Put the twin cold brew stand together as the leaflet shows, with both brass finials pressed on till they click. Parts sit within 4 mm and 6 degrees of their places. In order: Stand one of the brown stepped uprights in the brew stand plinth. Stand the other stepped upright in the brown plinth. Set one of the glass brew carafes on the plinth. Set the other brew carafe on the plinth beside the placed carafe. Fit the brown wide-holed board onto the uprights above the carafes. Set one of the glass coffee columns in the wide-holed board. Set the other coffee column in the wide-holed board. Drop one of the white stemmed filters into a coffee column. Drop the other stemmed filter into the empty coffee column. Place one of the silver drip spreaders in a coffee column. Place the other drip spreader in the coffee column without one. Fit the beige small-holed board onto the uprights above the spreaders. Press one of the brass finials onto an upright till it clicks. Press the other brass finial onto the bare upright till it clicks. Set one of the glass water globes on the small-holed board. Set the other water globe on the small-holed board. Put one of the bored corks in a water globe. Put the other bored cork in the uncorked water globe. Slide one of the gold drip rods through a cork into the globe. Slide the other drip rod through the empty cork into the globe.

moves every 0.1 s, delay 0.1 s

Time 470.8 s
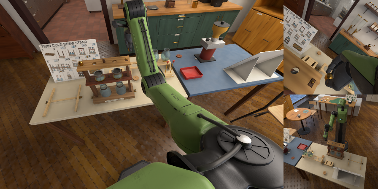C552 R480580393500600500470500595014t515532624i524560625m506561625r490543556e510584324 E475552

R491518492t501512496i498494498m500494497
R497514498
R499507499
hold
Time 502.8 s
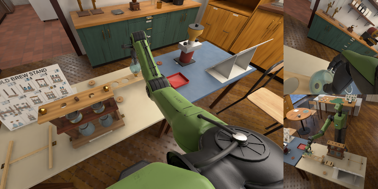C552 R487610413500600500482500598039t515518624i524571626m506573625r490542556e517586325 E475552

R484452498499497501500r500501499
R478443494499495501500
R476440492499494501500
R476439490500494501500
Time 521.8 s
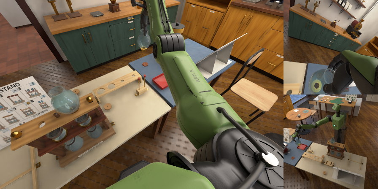C552 R503570425499600500488500599040t515518624i524572625m506573626r489543556e523548334 E475552

R500499499
B497500503
B489500513
B477499527
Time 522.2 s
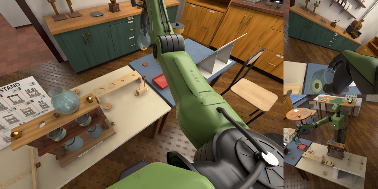C552 R504571425499600499488500599040t515518624i524572625m506573626r489543556e523548334 E475552

R499496496 B465499542
R498496495 B454498552
R499497496 B446497562
B440496571
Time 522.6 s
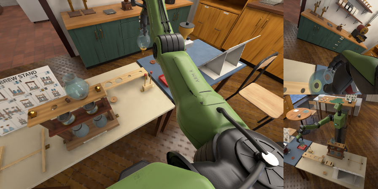C552 R503571425499600500488500599040t515518624i524572625m506573626r489543556e523548334 E475552

R500498499 B437496574
B435496575
B437496574
B441496570
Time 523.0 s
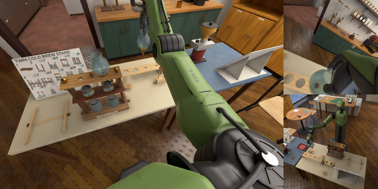C552 R503571425499600500487500599040t515518624i524572625m506573626r489543556e521548332 E475552

Rt502521496m499489496 B448497560
B456498550
B467498538
R501500502 B479499525
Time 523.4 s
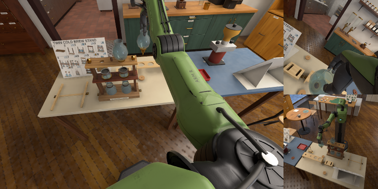C552 R503570425499600500487500599040t515518624i524572625m506572626r489543556e521549334 E475552

R500500502 B491499510
R502501502
hold
hold
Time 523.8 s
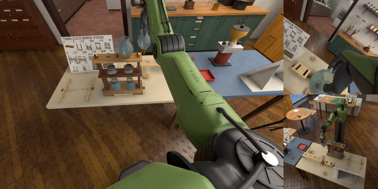C552 R504571425499600500488500599040t515518624i524572625m506572625r489543556e523549334 E475552

hold
R499497498
hold
hold
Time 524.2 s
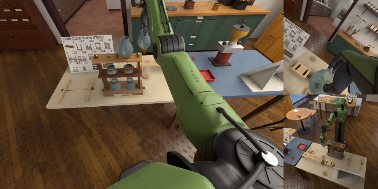C552 R504570425499600500488500599040t515518624i524572625m506572625r489543556e523549335 E475552

hold
hold
R493488497501498500500 B500500500
R486476494502496500500
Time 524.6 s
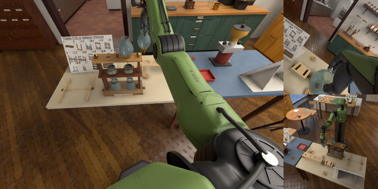C552 R503570425499600500487500599040t515518624i524572625m506572625r489543556e522548334 E475552

R479462489503493499500
R475453485503491499500
R473446481504490498500
R473445478504489498500
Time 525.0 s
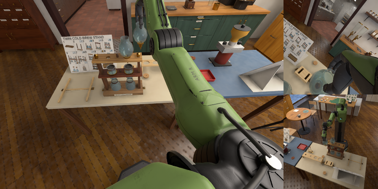C552 R494554420500600504477496597040t515518624i524572625m506572625r489543556e517540333 E475552

R473447476502490499500
R472450474501492500500
R468453472501493501500t500521495
R464455471502494502500
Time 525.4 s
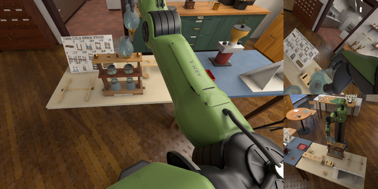C552 R481530409500600508463493593040t515518624i524572625m506572625r489543556e511528329 E475552

R461458469502494502500
R459467469502494502500
R456492476501494501500
R456520484499494500500
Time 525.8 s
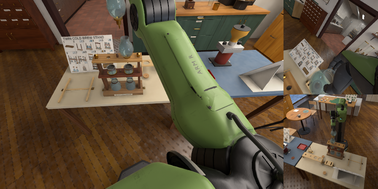C552 R467517398497599511456489589040t514518624i524572625m506572625r489543556e503521323 E475552

R462544494497495499500
R472555500496496499500
R481559502495498499500
R486558501496498499500
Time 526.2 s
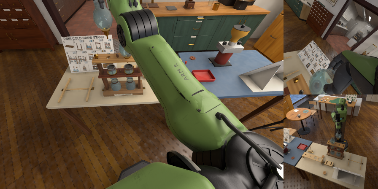C552 R453536396498600506450494587040t514518624i524572625m506572625r489543556e496537324 E475552

R489549499497498499500
R493539498497499499500
R496527499
R498520499498500500500
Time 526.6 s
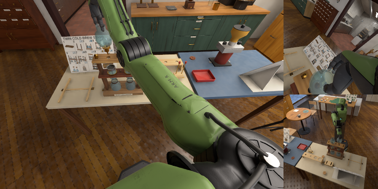C552 R449556396500600501449499586040t514518624i524572625m506572625r489543556e494550324 E475552

R499510499
hold
hold
hold
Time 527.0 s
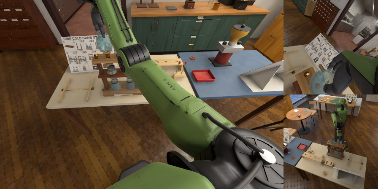C552 R448560395500600500449500586040t514518624i524572625m506572625r489543556e494552324 E475552

R500502499
R500505499499500500500
R500507500
R500506500
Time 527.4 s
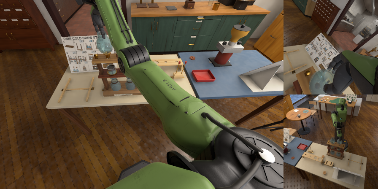C552 R448562395500600499449501586040t514518624i524572625m506572625r489543556e494553324 E475552

R500507499t502521496
R500506499
R500507499
R500506500
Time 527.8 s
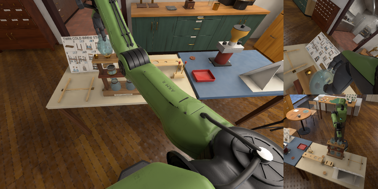C552 R448565395500600499449501586040t514518624i524572625m506572625r489543556e494556324 E475552

R500507499
R501506499
hold
R500500500
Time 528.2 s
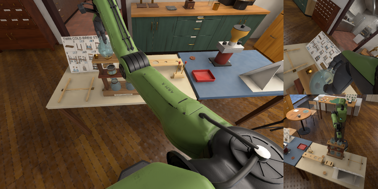C552 R448568395500600499449501586040t514518624i524572625m506572625r489543556e494559324 E475552

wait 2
Rt502516497i499493499m500492498
Rt500506499i500498499m500497499
R500500499t500499500i500501500m500501500
Rt500498500i500502500m500502500
Rt500497500i500503500m500503500
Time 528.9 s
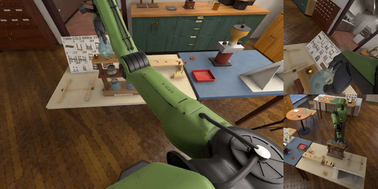C552 R448568395500600499449501586043t514516624i524573625m506574626r489543556e494559324 E475552

R500500500t500496500i500504500m500504500
Rt500490500i500512500m500512500r500498504
Rt500489500i500514500m500514500r501497506
Rr501498508
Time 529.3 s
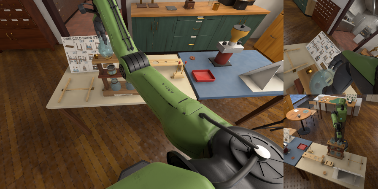C552 R448568395500600499449501586063t514507624i524585625m506585626r490541559e494559324 E475552

hold
Rt501499500r500500504
Rm501500500
hold
hold
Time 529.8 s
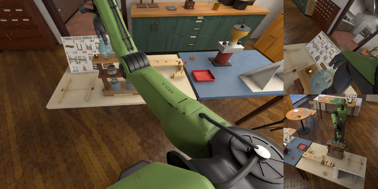C552 R448568395500600499449501586072t515503624i524590625m507590626r490540566e494559324 E475552

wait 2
R500498500
R500491500
R501481500500501500500
R506471503500503501500
R515466507499506501500
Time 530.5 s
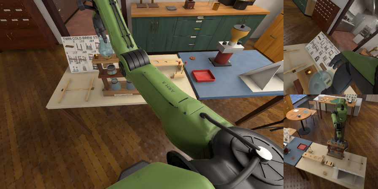C552 R448563395500600499450501586072t515503624i524590625m507590626r490540566e494553324 E475552

R533474513498511502500
R548487517497516503500
R557501518497518504500
R558507516498518503500
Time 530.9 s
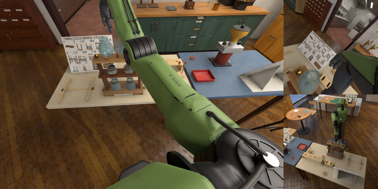C552 R463554401495600496466502594072t515503624i524590625m507590626r490540566e503549329 E475552

R558512512498517502500
R557514508498517502500
R557517505499517501500
R557521502499516500500
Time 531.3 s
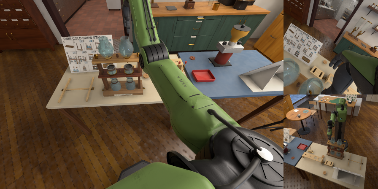C552 R487559406490599495491504599072t515503624i524590625m507590626r490540566e515560332 E475552

R554527498500516499500
R550532495500515499500
R542540492501513497500
R533546491501510496500
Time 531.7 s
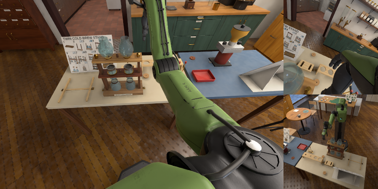C552 R510573405491600499515503599072t515503624i524590625m507590626r490540566e528575331 E475552

R522553489501506496500
R513555488500503496500
R505553488500501497500
R500548488500499498500
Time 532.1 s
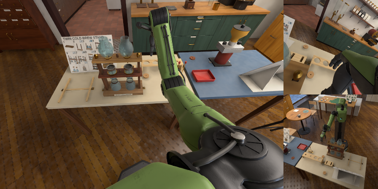C552 R517593401496600500521501598072t515503624i524590625m507590626r490540566e536594323 E475552

R497537490
R496525493499498499500
R497512497
R498504499500500500500
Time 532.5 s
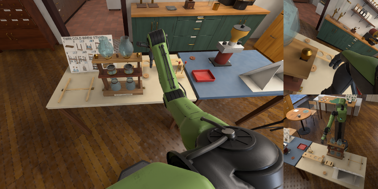C552 R516607397498600500519501598072t515503624i524590625m507590626r490540566e537601318 E475552

hold
hold
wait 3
R500500501
hold
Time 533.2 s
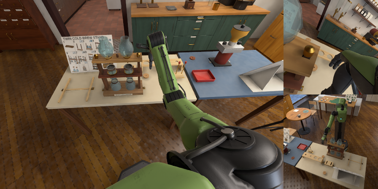C552 R516607397497600500519501598072t515503624i524590625m507590626r490540566e537601318 E475552

hold
hold
B500500497
B500500487
B500500473
